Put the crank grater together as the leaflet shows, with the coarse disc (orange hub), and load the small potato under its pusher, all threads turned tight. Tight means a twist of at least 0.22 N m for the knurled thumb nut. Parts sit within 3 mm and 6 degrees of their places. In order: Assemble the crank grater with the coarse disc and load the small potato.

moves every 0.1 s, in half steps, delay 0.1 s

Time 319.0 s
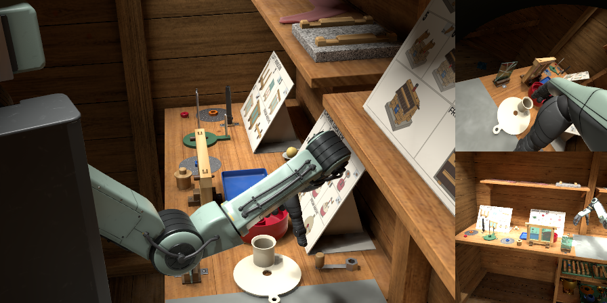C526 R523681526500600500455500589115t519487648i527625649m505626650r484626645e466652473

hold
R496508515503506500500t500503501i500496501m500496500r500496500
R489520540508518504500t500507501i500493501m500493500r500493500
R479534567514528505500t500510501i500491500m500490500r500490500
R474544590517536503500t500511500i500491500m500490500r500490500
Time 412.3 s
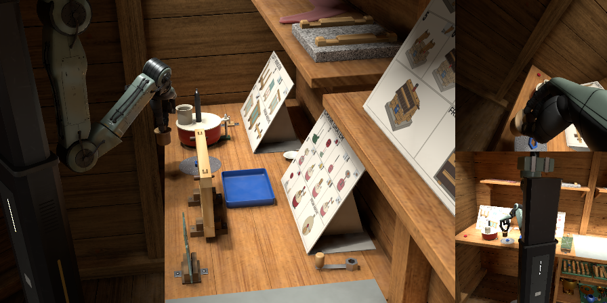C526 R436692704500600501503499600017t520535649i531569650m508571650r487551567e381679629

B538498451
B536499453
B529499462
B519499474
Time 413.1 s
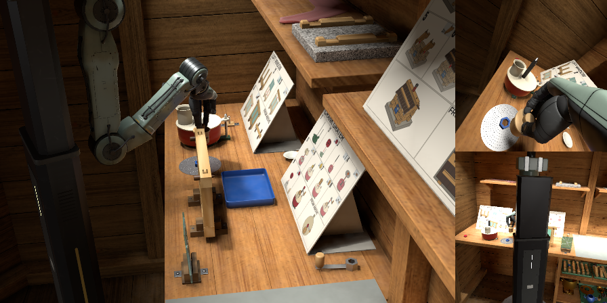C526 R467692703499600501520500598017t520535649i531569650m508571650r487551567e400679639

hold
hold
hold
Rt502516495m499494497
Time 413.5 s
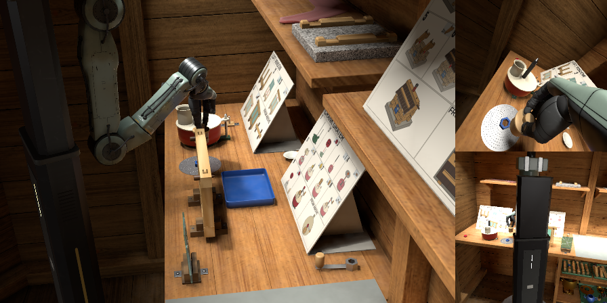C526 R467693703499600501520500598017t520535649i531569650m508571650r487551567e400679639

hold
hold
R496490525500490500500
R489480553501480502500
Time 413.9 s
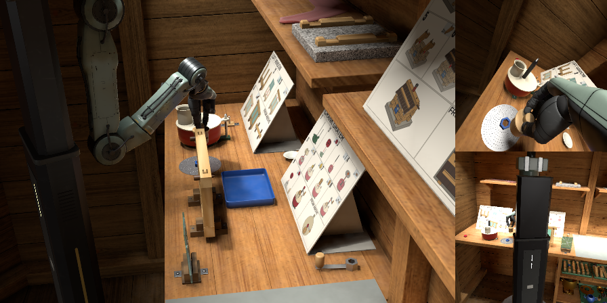C526 R467692705499600501517499598016t520535648i531570650m508571650r487551567e402679639

R480470578501472502500
R473462596504468502500
R468460602502466503500
R463460603502466503500
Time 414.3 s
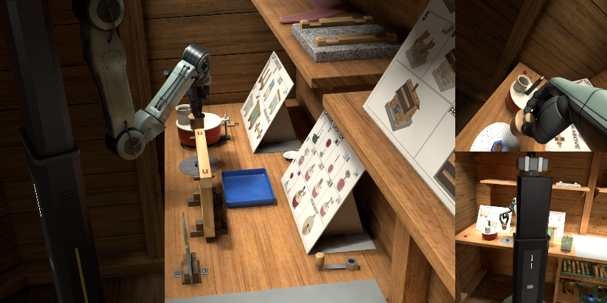C526 R461684725498600501494499600016t520535648i531570650m508571650r487551567e417679650

R460462605501466502500
R458466606503466500500
R460476605503468500500
R464488597500470500500
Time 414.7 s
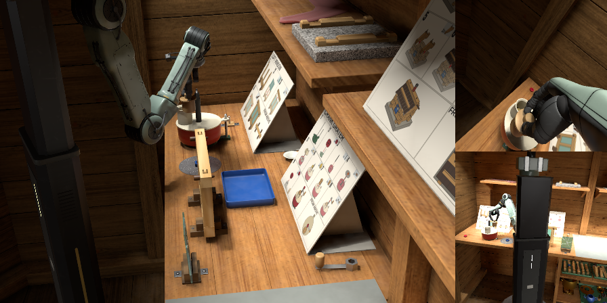C526 R453678745498600500472499596016t520535648i531570650m508571650r487551567e426676663

R477496574500476500500
R486502549503486500500
R495502524503494500500
R498500504503498500500
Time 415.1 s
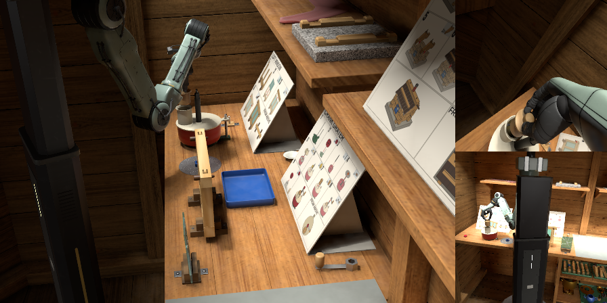C526 R449678760498600499457500590016t520535648i531570650m508571650r487551567e430671677

hold
hold
hold
R502514499503500500500
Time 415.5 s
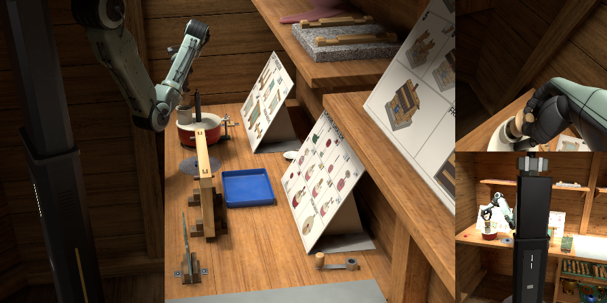C526 R449678760498600500457499590016t520535648i531570650m508571650r487551567e430671677

R502526499504500502500
R500528497502500503500
R500528500
R500536500
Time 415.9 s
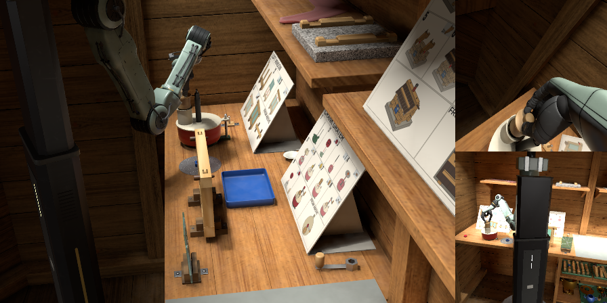C526 R449684760496600502457497590016t520535648i531570650m508571650r487551567e428673673

R500544500
R500538500
R499526498
R500512500
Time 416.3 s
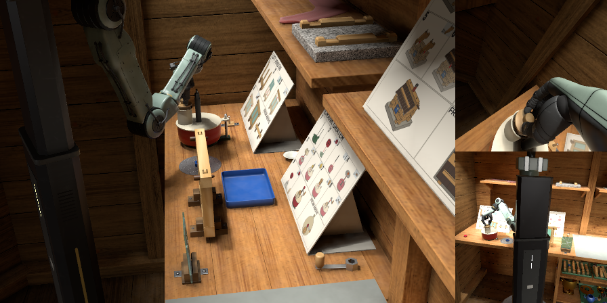C526 R449692760496600502457497590016t520535648i531570650m508571650r487551567e426674670

hold
hold
Rt501511498i499493498m500495499
Rt500504499i500498499m500498499
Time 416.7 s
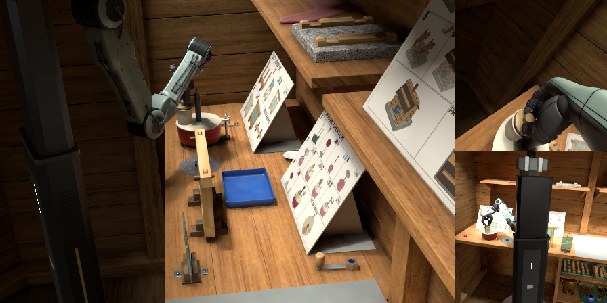C526 R449692760496600502457497590017t520535648i531570650m508571650r487551567e426674670

Rt500499500i500501500m500500499
Rm500501500
Ri500501500m500501500
Rt500500499i500501500m500501500
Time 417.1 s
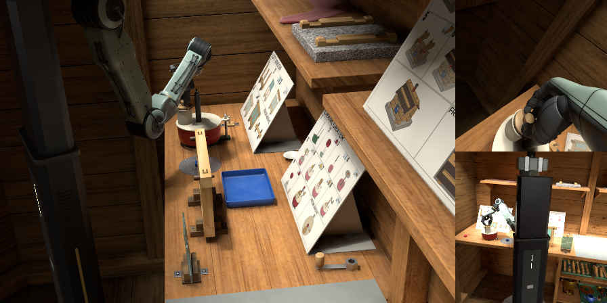C526 R449692760496600502457497590020t520533648i531572650m508573650r487551567e426674670

Rt500497500i500503500m500503500
Rt500493500i500509500m500509500r500499503
Rt500490501i499514500m500512500r500497507
Rt500489501i499514500m500513500r500497508
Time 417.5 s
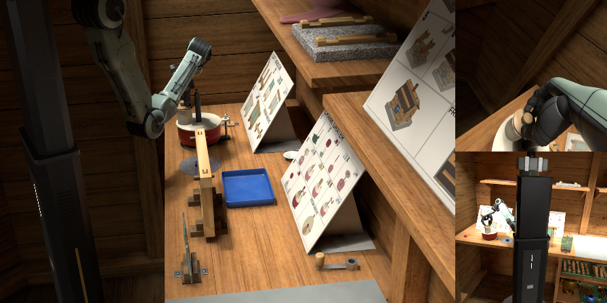C526 R449692760496600502457497590031t519529648i531578650m508579650r487551569e426674670

Rt500491501i500510500m500509500r500499507
Rt500496500r500500505
hold
Rt500502500r500500502
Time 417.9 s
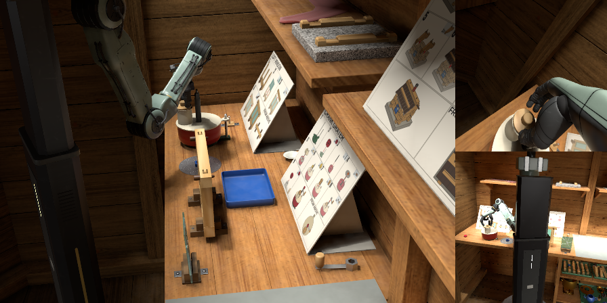C526 R449692760496600502457497590052t519519649i531590650m508590650r487548578e426674670

Rt500502500
hold
R500496500
R500480497
R503462493500502500500
R515444469503510500500
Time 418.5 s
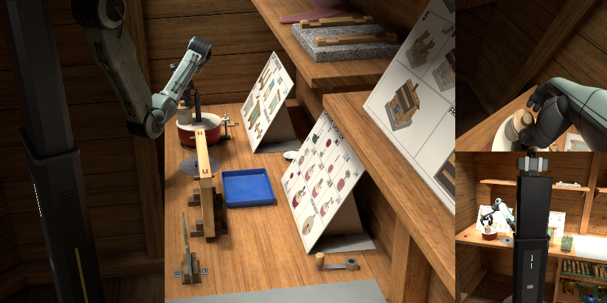C526 R449689759496600502457497590050t519521649i531590650m508590650r487549579e427674671

R527432441506520501500
R542446411507530503500
R553468388507536503500
R553484383507536500500
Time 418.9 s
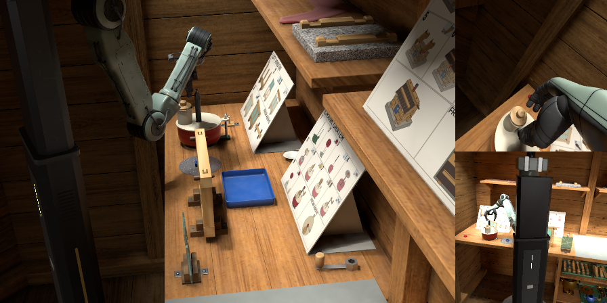C526 R456677745496600508474491596050t519521649i531590650m508590650r487549579e425677660

R552492384506536501500
R548498389503534500500
R546502396503530498500
R545504398502528499500
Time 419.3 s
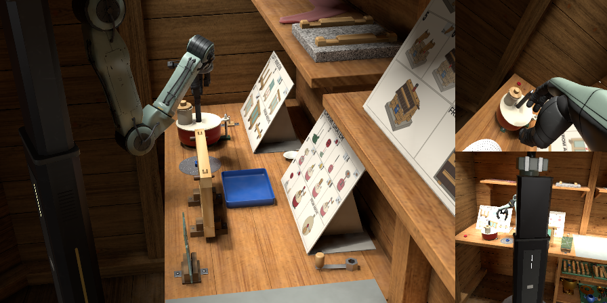C526 R467675720499599515500485599050t519521649i531590650m508590650r487549579e416679647

R544504400502526499500
R543504402500526497500
R543504405499526498500
R541506404499526498500
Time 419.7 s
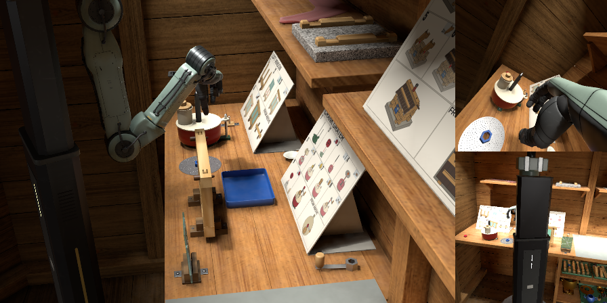C526 R475675701503598518518482597050t519521649i531590650m508590650r487549579e410680643

R543508402499524498500
R543508402499524498500
R545508398499526498500
R547510394497526500500
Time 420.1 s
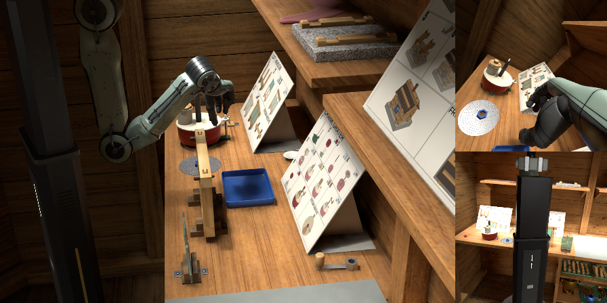C526 R486676676508598518538480591050t519521649i531590650m508590650r487549579e408680643

R550510388497526500500
R552512384497526500500
R554512380496528501500
R556512379496528501500
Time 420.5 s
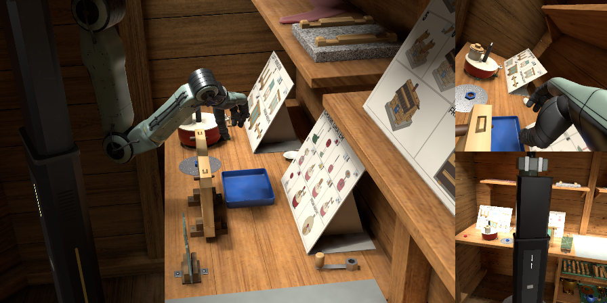C526 R495678655511598517552480583050t519521649i531590650m508590650r487549579e413680641

R556514379496526501500
R554514380496526501500
R557514380496528501500
R558516382494528502500
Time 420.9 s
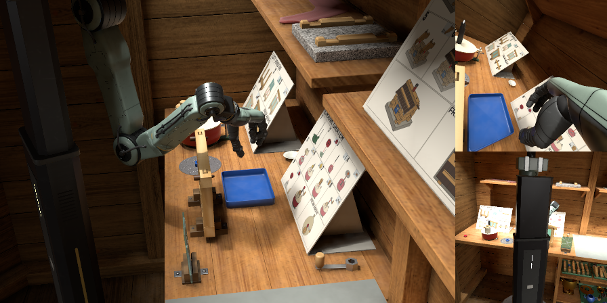C526 R509681625513598513570481569050t519521649i531590650m508590650r487549579e425678631

R558518382494526502500
R559520384495526504500
R562522381495528504500
R563522383494528505500
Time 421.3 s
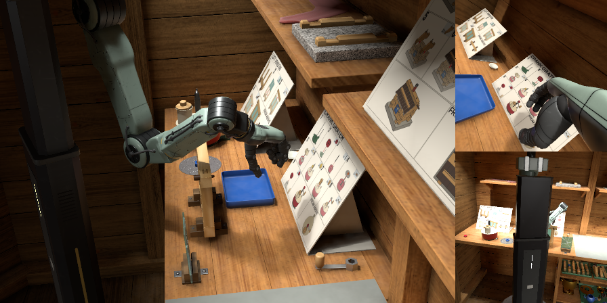C526 R520685602513599509581484556050t519521649i531590650m508590650r487549579e433675623

R564526387494528505500
R569530391495530506500
R573534396495534506500
R576540401495536506500
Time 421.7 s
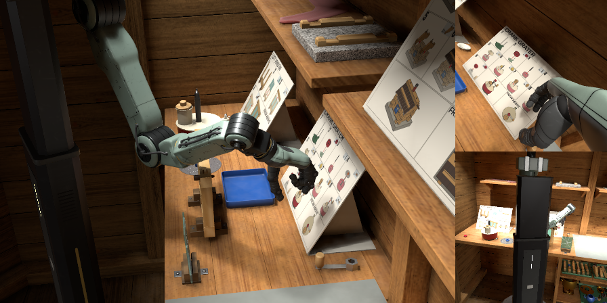C526 R534690576509599505592490538050t519521649i531590650m508590650r487549579e444668611

R580548413495538506500
R582554429495540506500
R581560452495542506500
R581566476496546505500
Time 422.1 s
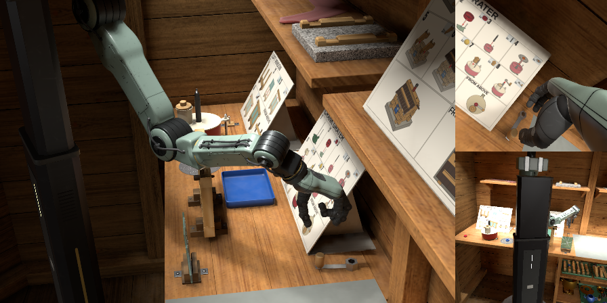C526 R551701557503600502599497510050t519521649i531590650m508590650r487549579e455659602

R573566492495546504500
R555554505494536499500
R535536511496524498500
R516518508496512498500
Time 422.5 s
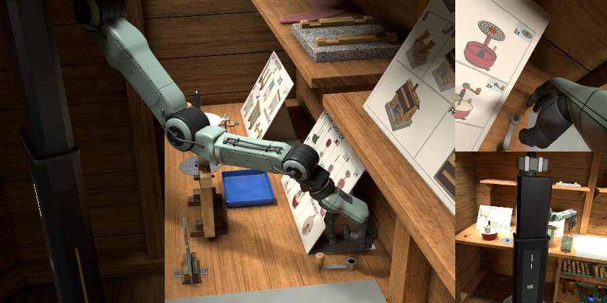C526 R567715554499600501597501477050t519521649i531590650m508590650r487549579e466652604

hold
hold
hold
hold
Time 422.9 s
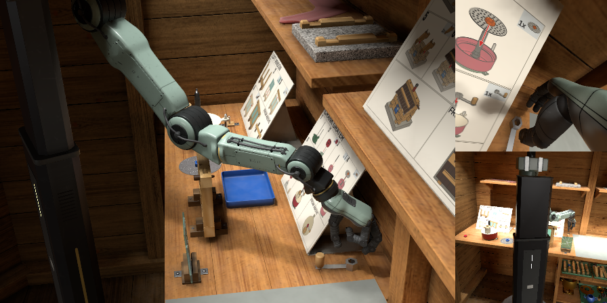C526 R568716555500600500597500474050t519521649i531590650m508590650r487549579e466653605

R501518502t500503500i500496500m500497500
R501536502t500506500i500494500m500494500
R500546500i500494500
R500546500t500505500i500493500m500494500
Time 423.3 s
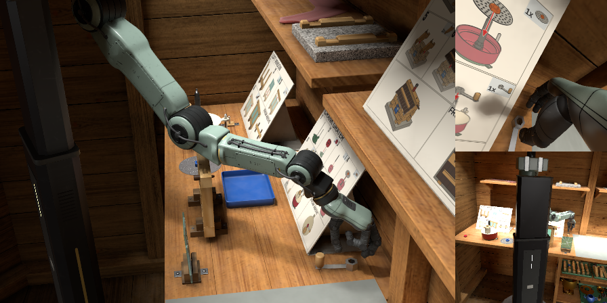C526 R569722555500600500597500474042t519525649i531586650m508586650r487549579e467652604

R500542500t500505500i500493500m500494500
R500530500t500505500i500493500m500494500
R498520501t500505500i500493500m500494500
R498512501t500505500i500498500m500494500
